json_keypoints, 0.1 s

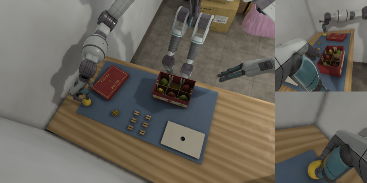R 856 -313 80, 15 10 -98, 72 -70 4, 10, tips 22 36 153, 23 80 154, 9 54 82. L 385 401 274, -9 -33 -94, -72 67 -17, 119, tips 21 14 152, 30 -130 154, 6 -130 154. Base. Camera 930 300 965, -30 -34 -89, -55 83 -13
{"right": {"points": [837.4, -325.5, 197.6, 844.8, -302.7, 79.0, 866.4, -323.7, 80.2], "thumb": [21.8, 36.4, 153.1], "index": [23.2, 79.7, 154.5], "middle": [8.9, 54.3, 81.7]}, "left": {"points": [395.5, 441.1, 386.9, 335.0, 448.0, 262.3, 434.7, 354.1, 286.2], "thumb": [21.4, 13.6, 151.9], "index": [29.9, -129.7, 153.6], "middle": [5.8, -130.2, 154.5]}, "base": [0.0, 0.0, 0.000]}

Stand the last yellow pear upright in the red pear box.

{"right": {"points": [837.1, -325.1, 214.9, 848.1, -305.7, 96.5, 862.5, -319.6, 97.3], "thumb": [22.7, 50.1, 149.4], "index": [25.2, 66.9, 150.7], "middle": [8.9, 55.4, 79.5]}, "left": {"points": [395.4, 441.2, 386.8, 334.9, 448.1, 262.2, 434.6, 354.3, 286.1], "thumb": [21.3, 13.5, 151.9], "index": [29.9, -129.5, 153.6], "middle": [5.8, -130.0, 154.5]}, "base": [0.0, -0.1, 0.000]}
